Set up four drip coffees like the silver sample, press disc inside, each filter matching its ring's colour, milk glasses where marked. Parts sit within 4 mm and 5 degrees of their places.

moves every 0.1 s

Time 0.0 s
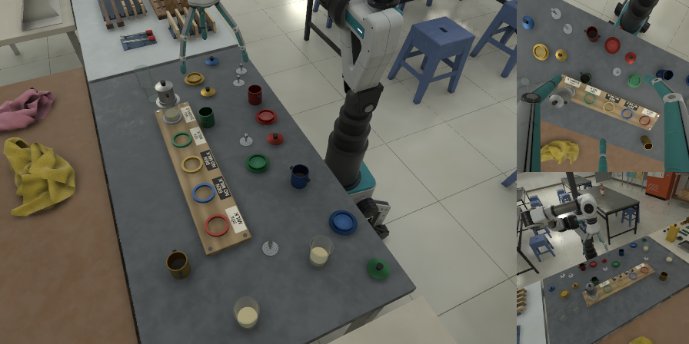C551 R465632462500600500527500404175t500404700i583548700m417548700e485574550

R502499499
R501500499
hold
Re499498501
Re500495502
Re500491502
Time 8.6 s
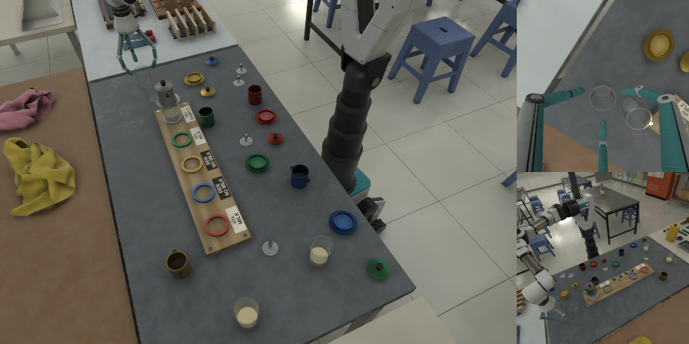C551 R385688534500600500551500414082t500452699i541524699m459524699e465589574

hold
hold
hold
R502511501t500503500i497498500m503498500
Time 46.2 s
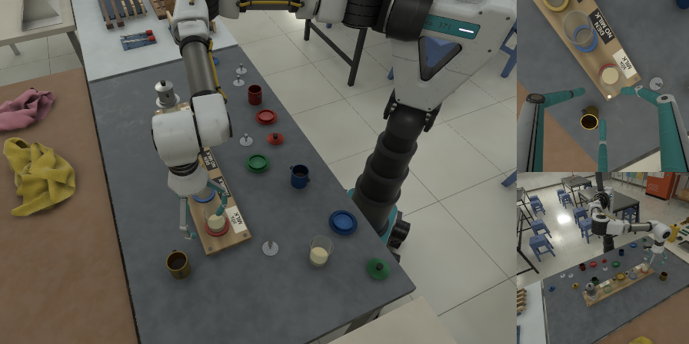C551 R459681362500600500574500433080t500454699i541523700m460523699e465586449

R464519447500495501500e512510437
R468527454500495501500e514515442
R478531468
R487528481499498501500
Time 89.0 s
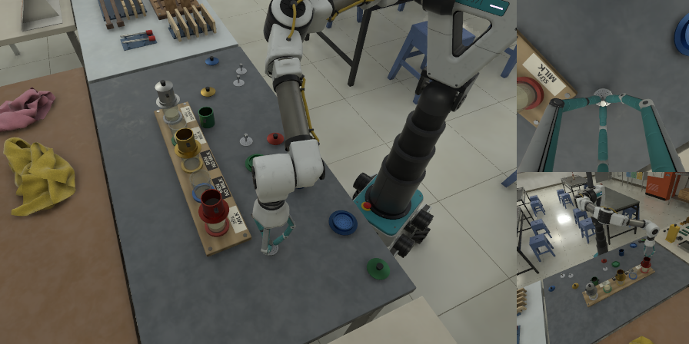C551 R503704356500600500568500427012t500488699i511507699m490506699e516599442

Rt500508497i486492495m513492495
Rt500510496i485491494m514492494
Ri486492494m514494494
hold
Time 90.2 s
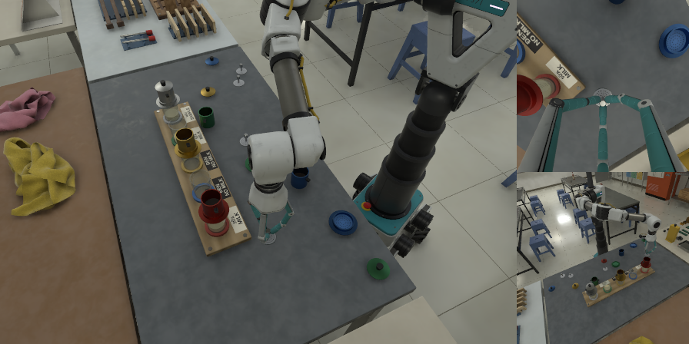C551 R501687357500600500568500427009t500488699i509505699m492505699e514589445

R475438511t500504498i493496497e496472513
R467442515
R461448517t500504499m507497497
R454455520m507498497
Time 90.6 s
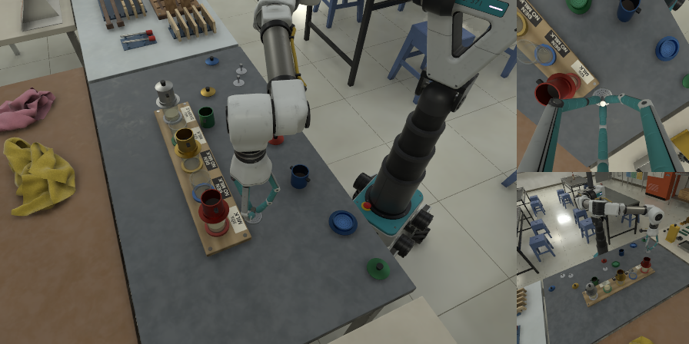C551 R492671360500600500568500427009t500488699i509506699m492505699e512580450

R449464522
R447474523e498498504
R450486522e499503500
R460496518e500505497
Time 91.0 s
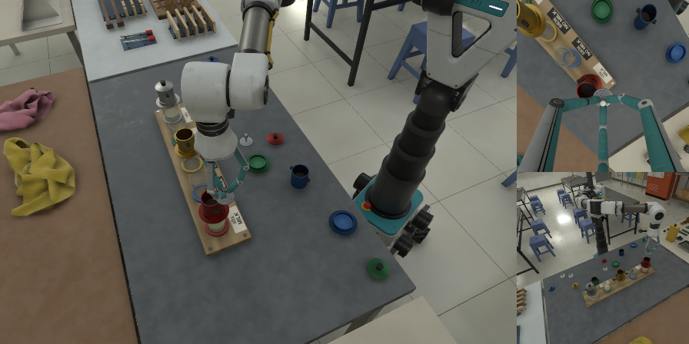C551 R474659368501600500568499427009t500488699i510505699m492505699e511578453

R474504512
R487506507
R496505503
R500503501
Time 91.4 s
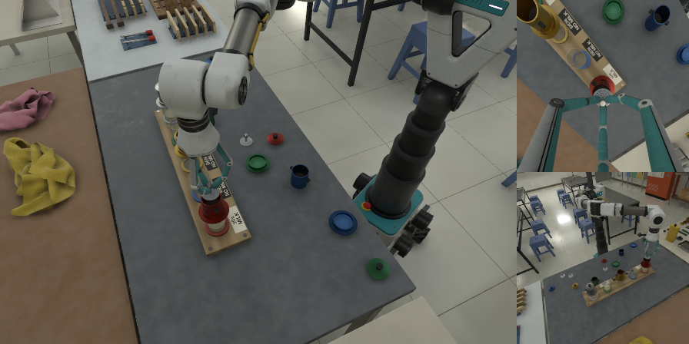C551 R467661371501600500568499427009t500488699i510506699m492505699e511580453

R501501500500500501500
R502500500
hold
hold
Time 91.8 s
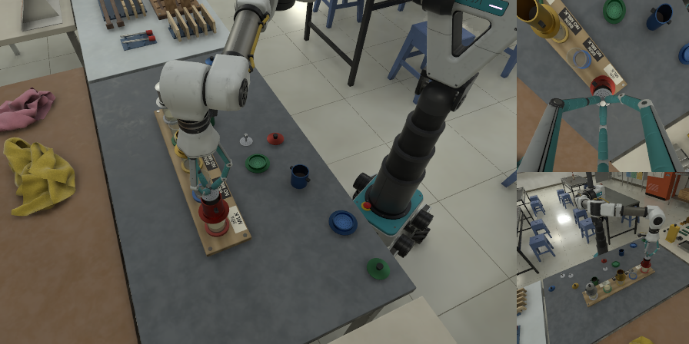C551 R466661371500600500568500427009t500488699i510506699m492505699e510580453

hold
R502505501
R502511501
R502516501
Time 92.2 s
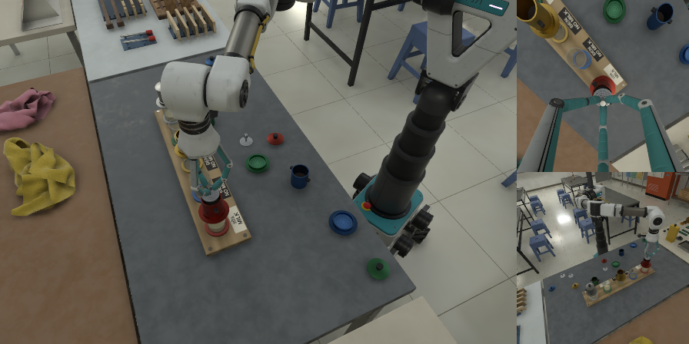C551 R466663372500600500568500427009t500488699i510506699m492505699e510581453

R502516500
R502516500
R502517500
R502517501
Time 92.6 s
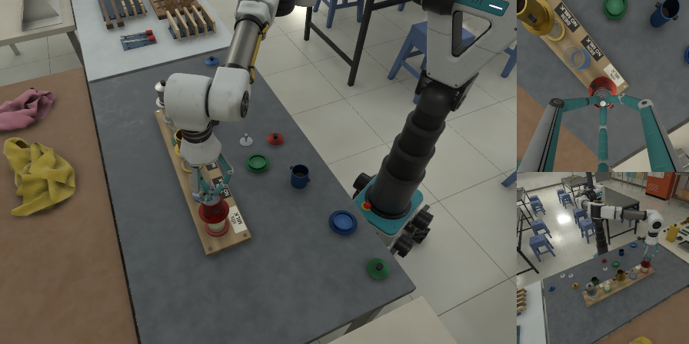C551 R466669371500600500568500427009t500488699i510506699m492505699e510584453

R501514501
R502508500
Ri493497497m506498498
hold
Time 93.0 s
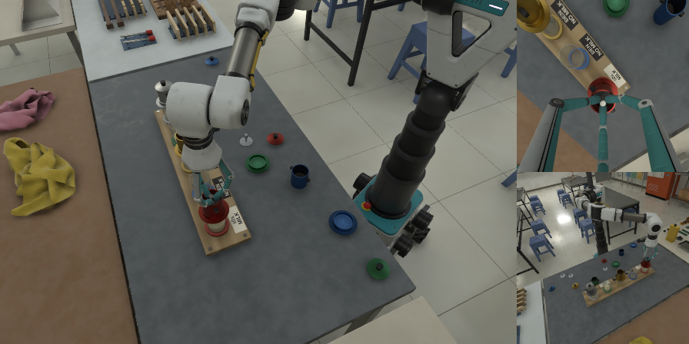C551 R466673371500600500568500427009t500488699i510506699m492505699e510586453

R502499501
hold
hold
hold
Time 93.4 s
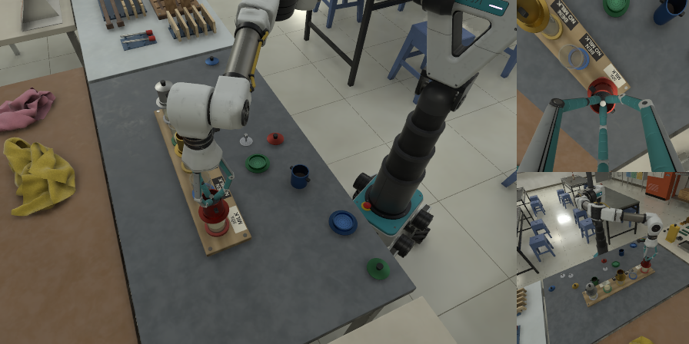C551 R466673372500600500568500427009t500489699i510506699m492506699e510586453

Rt500503499i494497498m504498499
Rt500501500i498499500m501499500
Rt500499500i501500500m499500500
Rt500499500i501501500m499501500
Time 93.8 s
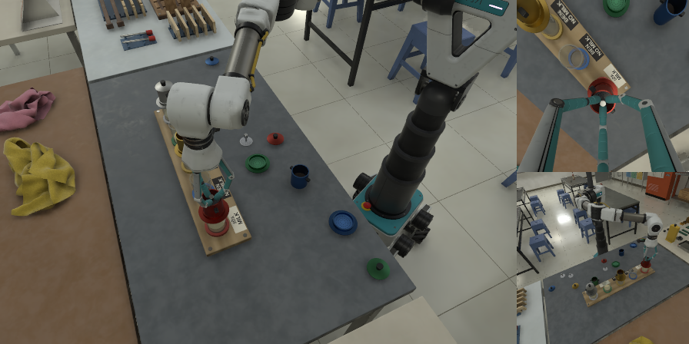C551 R466673372500600500568500427010t500488699i510506699m491506699e510586453

Rt500498500i502501500m499501500
Rt500497500i502501500m498502500
Ri502501500
Ri503501500
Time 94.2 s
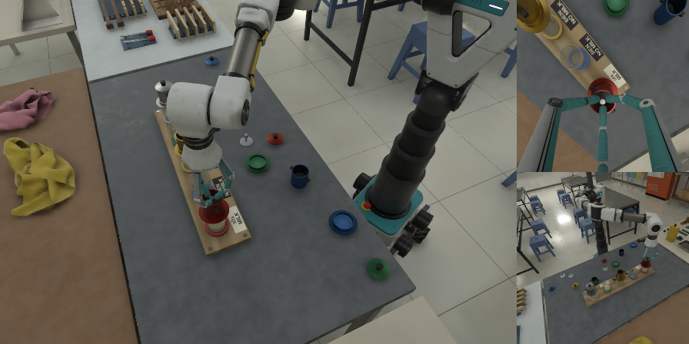C551 R466673372500600500568500427014t500486699i511507699m490507699e510586453

Rt500498500m498502500
R502498500i503502500
R502497500m497502500
R502494500t500497501i503502501
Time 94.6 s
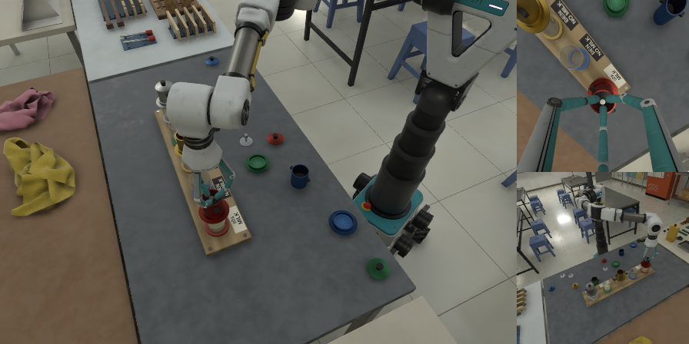C551 R466673372500600500568500427014t500486698i512507698m490507698e510586453

R502491500i504502501m497502501
R502487500m497502501
R502484501t500501500i501500500
R502487501t500501500i499499500m499500500
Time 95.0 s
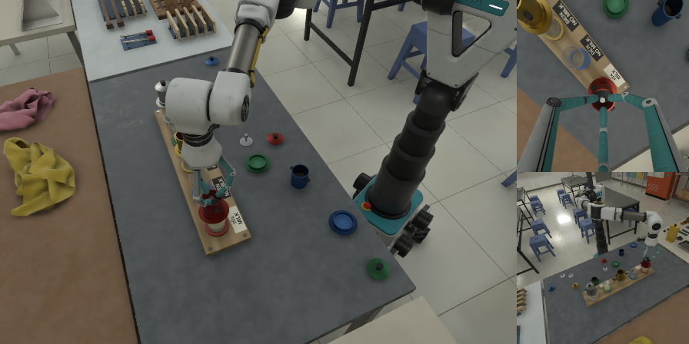C551 R466670372500600500568500427021t500483699i515509699m487509699e510585453

Re502495495
Rm500499500
R501498500
hold
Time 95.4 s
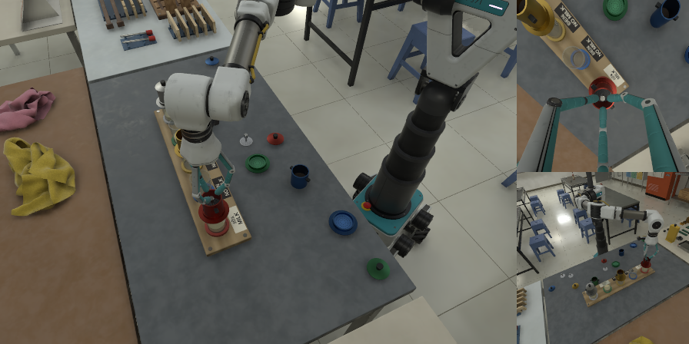C551 R466668372500600500568500427020t500484699i514508699m486508699e510584453

hold
R508492501t500494500i505503500m494503500
R516486501t500488500i510506500m490506500
R533487502t500484500i514508500m486508500
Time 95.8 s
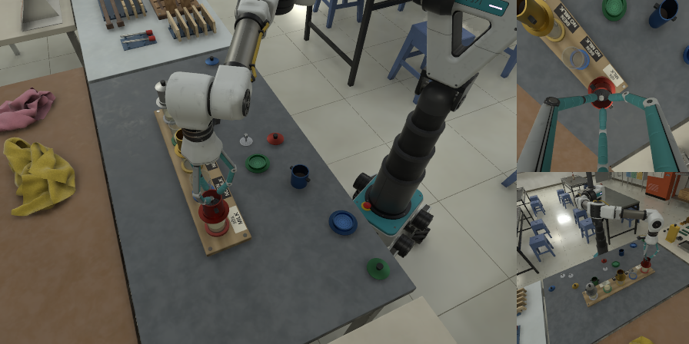C551 R467667372500600500568500427026t500480699i517510699m483510699e510583454

R550495502t500483500i515508500m485509500e494488519
R563505502t500484500i515509500m485509500e494490519
R569513503t500484500i515508500m485508500e495493515
R571518503i510506500e496498512
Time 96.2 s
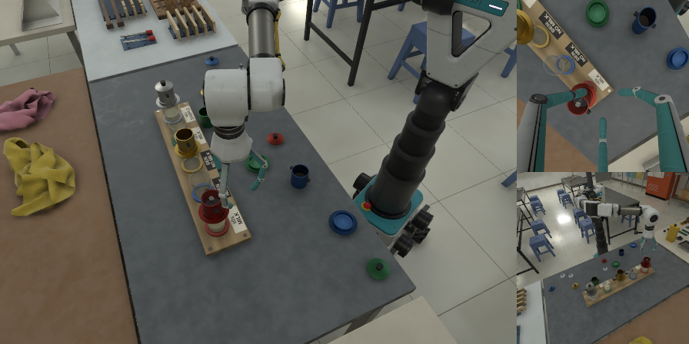C551 R482666372499600500568500427070t500458700i536521699m464521699e508579461

R571521504m495503500e497502506
R570523503e499503501
R570525503e500506497
R569526503e501507494
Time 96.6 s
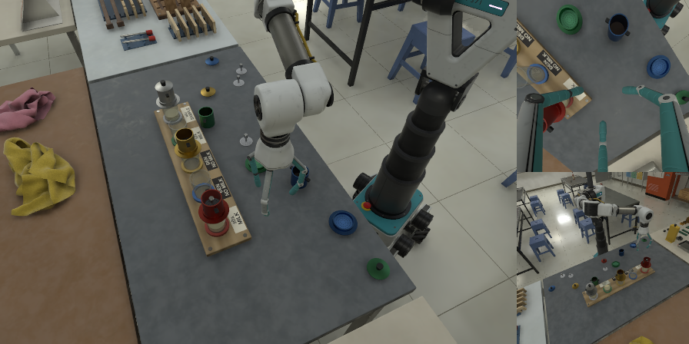C551 R504673373499600500568500427086t500450700i543525699m457525699e507579462

R569527503e503507489
R568529503
R567531503
R566533503
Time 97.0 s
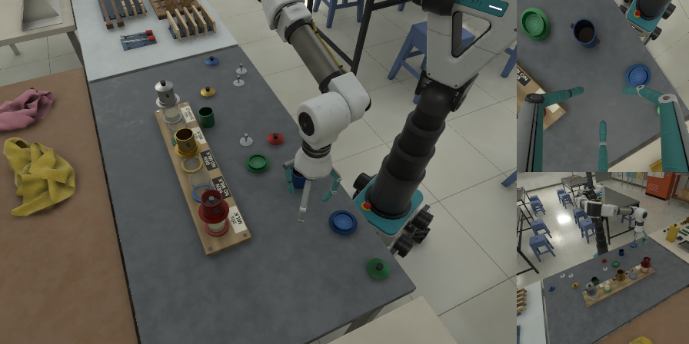C551 R526682373499600500568500427086t500450700i543525699m457525699e508581458

R564534503
R560537503
R555538502e510523476
R541536502e509521480
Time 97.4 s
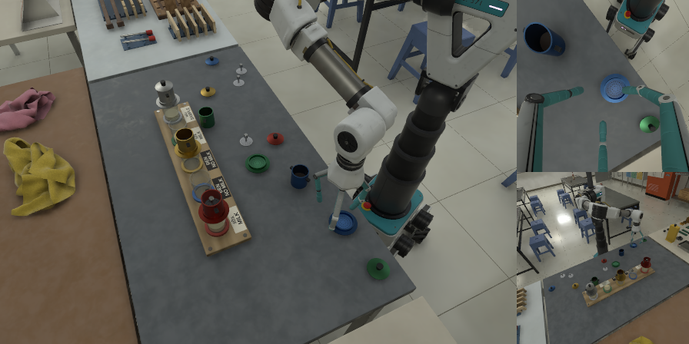C551 R548696374499600500568500426086t500450700i543525699m457525699e511587450

R527530501
R513519501
hold
hold
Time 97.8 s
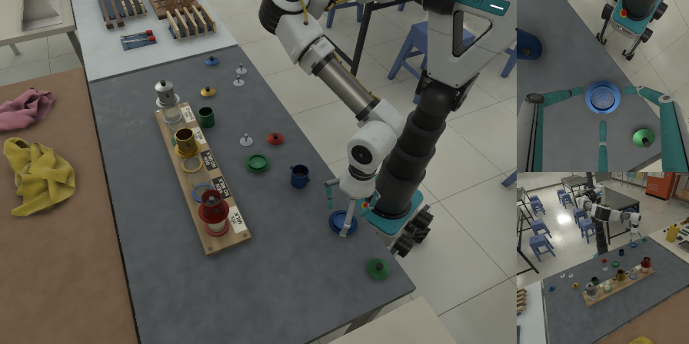C551 R555704374500600500568500427086t500450700i543525699m457525699e513592446

R501500501
hold
hold
R501499500
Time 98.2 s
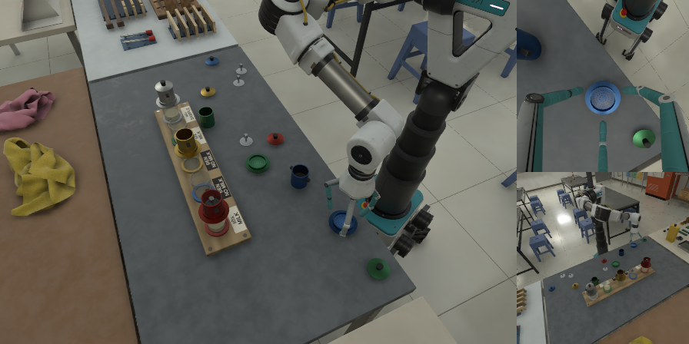C551 R555704374500600500568500427086t500450700i543525699m457525699e513592446

hold
R501499499
hold
hold
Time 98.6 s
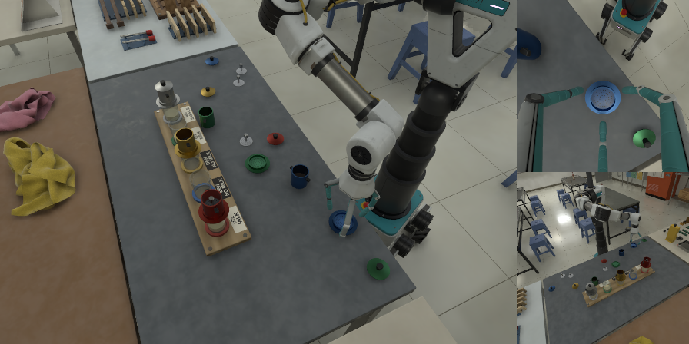C551 R554704374500600500568500427086t500450700i543525699m457525699e513592446

R501499500
hold
hold
R501504500t500506500i495497500m505497500
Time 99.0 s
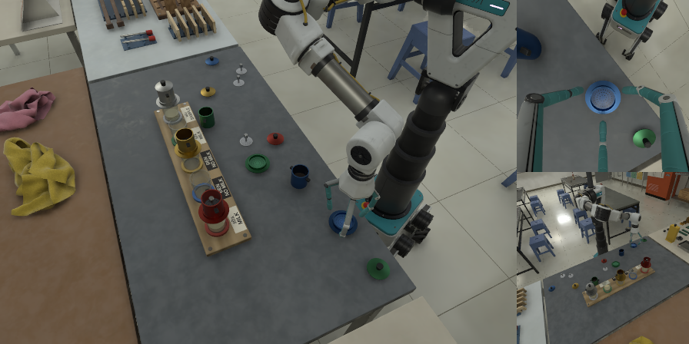C551 R554704374500600500568500427086t500450700i543525699m457525699e513592446

R501509500t500511500i490494500m510494500
R501511500t500512500i490494500m510494500
R501508500t500512500i490494500m510494500
Rt500502500i497499500m503498500
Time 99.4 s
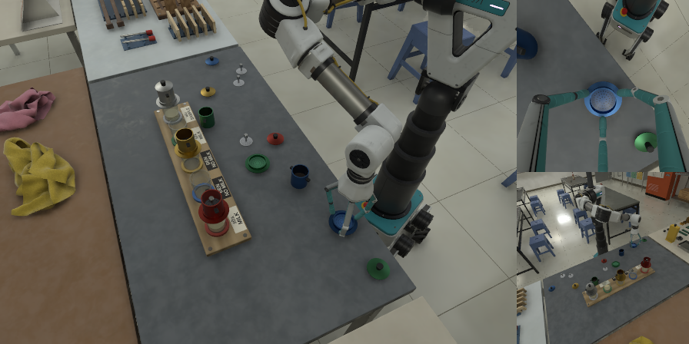C551 R554707374500600500568500427063t500462700i533519699m467519699e513594445

Rt500507499i492495499m509495499
Rt500510498i487492497m513492497
Rt500512498i485492497m514492497
hold
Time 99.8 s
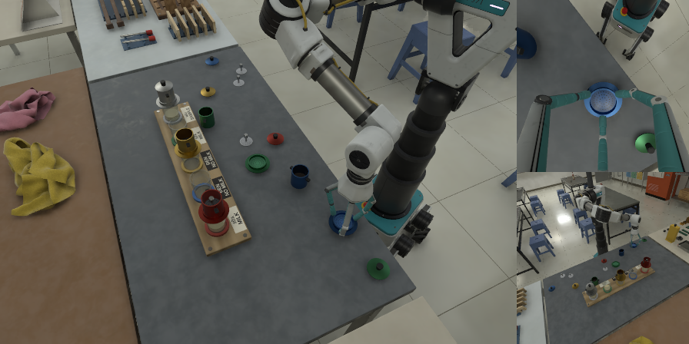C551 R554707374500600500568500427054t500467699i529517699m471516699e513594445

hold
R497490502t500509498i488492497m512493497
R491480506t500508498i489492497m511494497
R477470513
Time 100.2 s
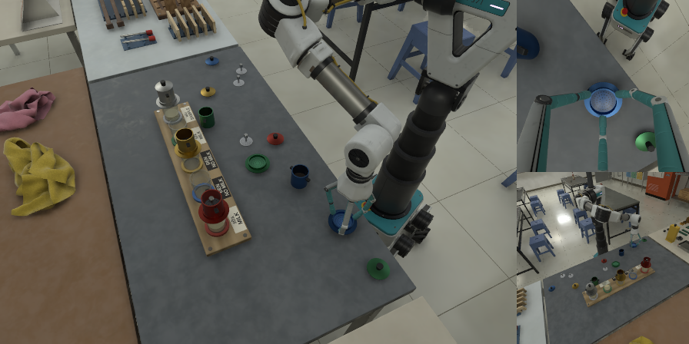C551 R553705374500600500568500427054t500467699i529517699m471517699e513593447

R464465521i489493498e483476536
R451465525t500508499i489494498m510495498
R445466527
R441469527t500507499
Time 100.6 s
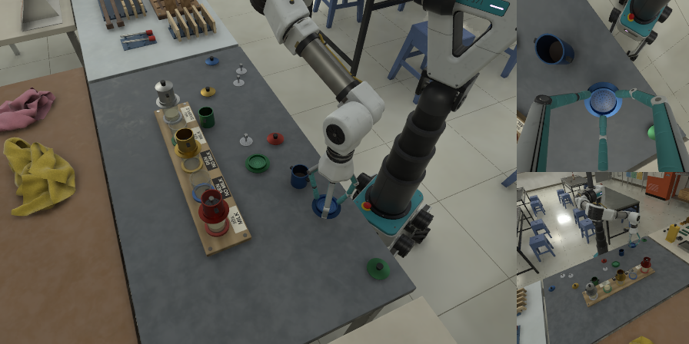C551 R542696380500600499568500427054t500467699i530517699m472517699e507586460

R439471526e487484548
R437473524m509494498e490486544
R436475522e493487538
R435476520
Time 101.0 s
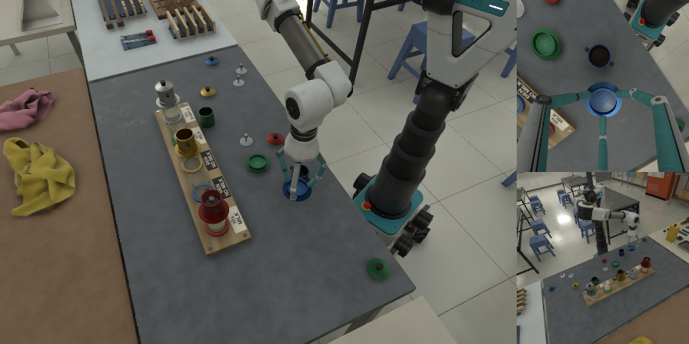C551 R519686390500600499568499427054t500467699i529517699m471516699e503581475

R434478519
R433478516
R432480515
R432481512e499499511
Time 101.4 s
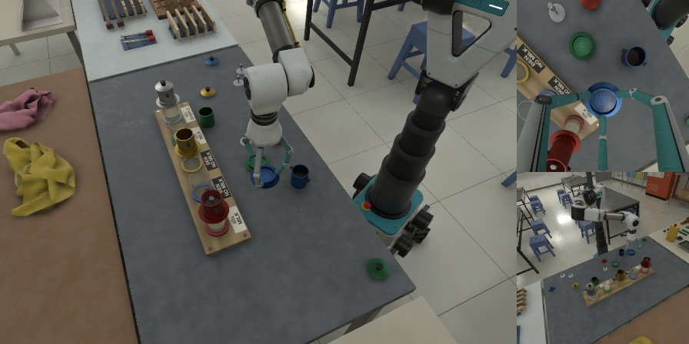C551 R500680395500600500568499427054t500467699i529517699m471516699e502580484

R431484510e500499504
R430487507
R429490505
R431496503i490493498m510496498
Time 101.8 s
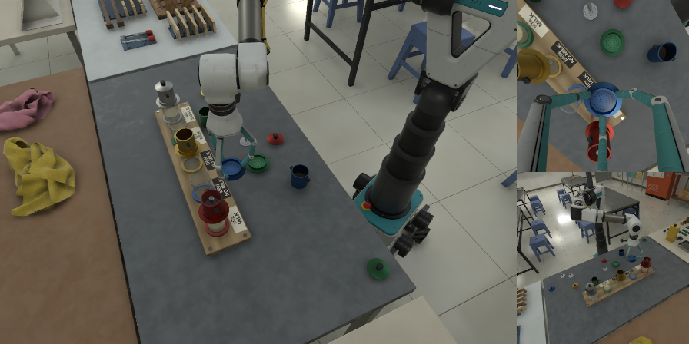C551 R474675399501600500568499427054t500467699i529517699m471516699e502580484

R436503502
R452510501
R469515500
R486513500
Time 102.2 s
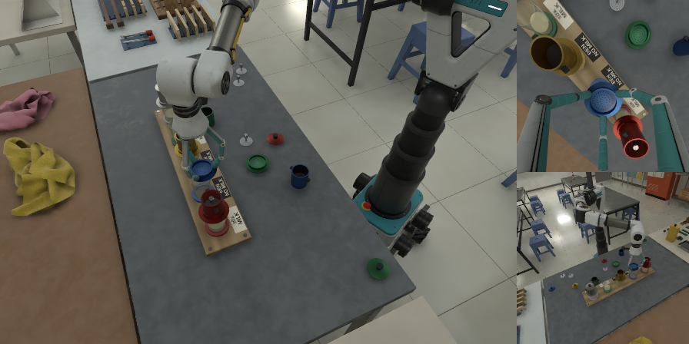C551 R456678399501600500568499427054t500467699i530517699m472517699e503585477

R496509500
hold
hold
hold
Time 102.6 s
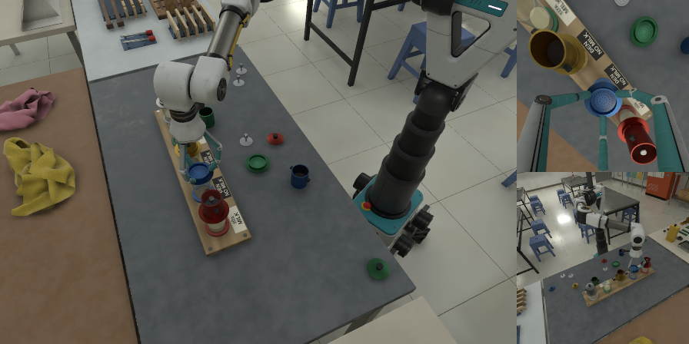C551 R454680399500600500568500427054t500467699i530517699m472517699e502586476

Ri489494497m509494498
hold
hold
hold
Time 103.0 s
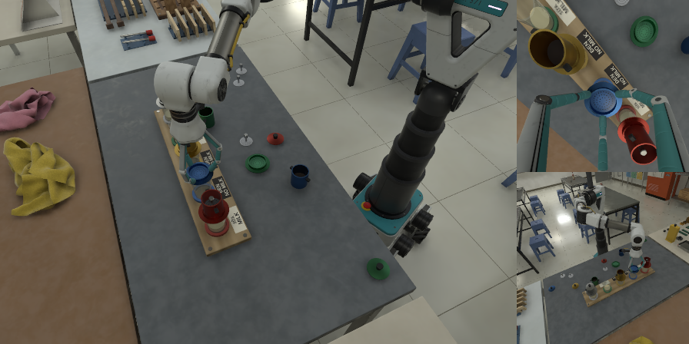C551 R454680399500600500568500427054t500467699i529517699m471517699e502586476

hold
hold
hold
R502502501e500501496
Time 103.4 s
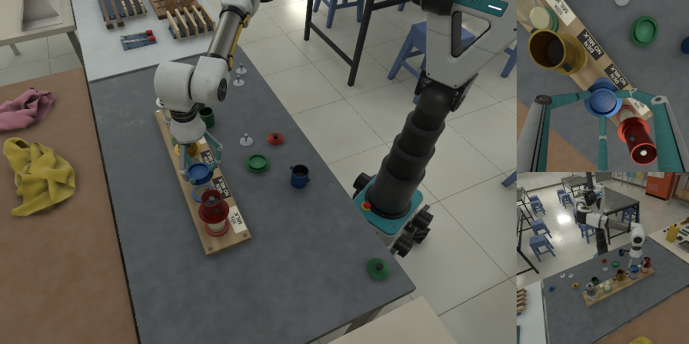C551 R454680399500600500568500427054t500467699i529517699m471517699e502586476

R502506501
R502509501
R502510501
R502508500
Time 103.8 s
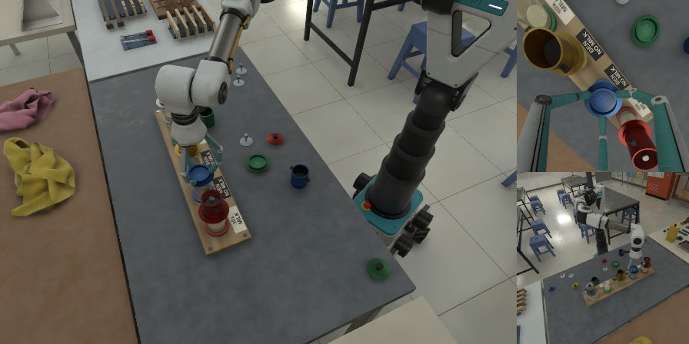C551 R455683399500600500568500427054t500467699i529517699m471517699e503587476

R502504500
R502501500
hold
hold
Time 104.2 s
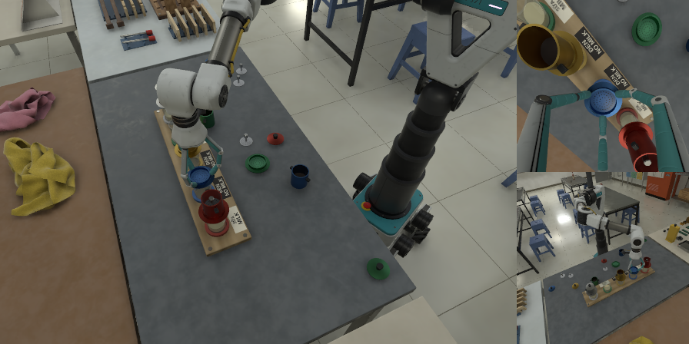C551 R455685399500600500568500427054t500467699i529517699m471517699e502588476

R501499500t500503499i495497499m505498499
R501500500t500501500i500500501m500500501
R502499500t500499500i501500500m499500500
R502498500t500498500i501501500m499501500
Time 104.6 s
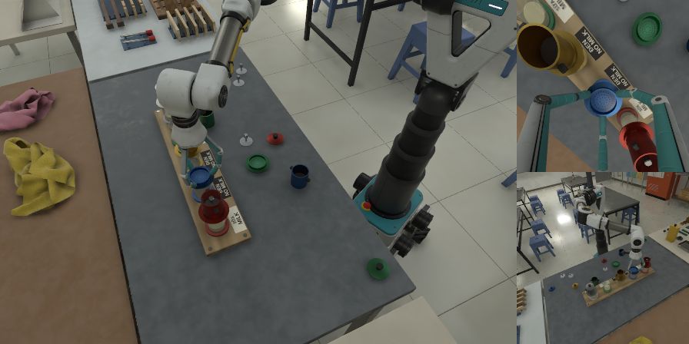C551 R454685399500600500568500427057t500466699i531518700m470517700e503588475

R502497501t500498500i502501500m498501500
R502495501t500497500i502501500m498501500
R503487501t500492500i507504500m492504500
R506478501500501500500t500490500i508505500m491505500
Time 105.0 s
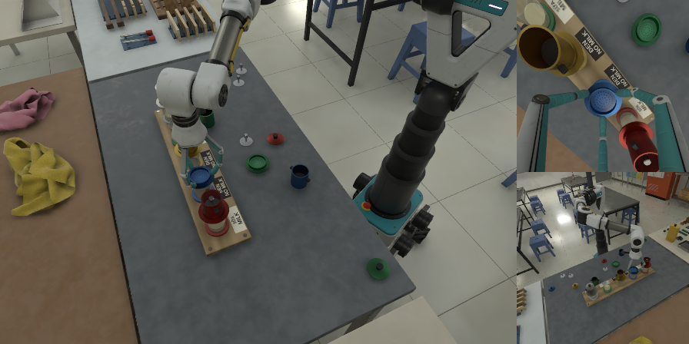C551 R455684399500600500568500427065t500461699i534520699m467519700e502587476

R519472503500503500500i507504500
R534472506500507500500e498481520
R550479509500510500500t500499500e498481528
R561488511500512500500m499501500e499483531
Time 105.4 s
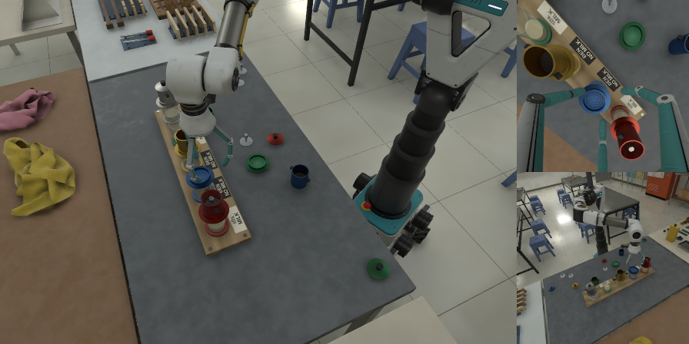C551 R463676401500600500563500423080t500454699i540524699m460523700e502582482

R567497512500513500500
R569504512500514499500
R569508511500514499500
R569511511500514499500
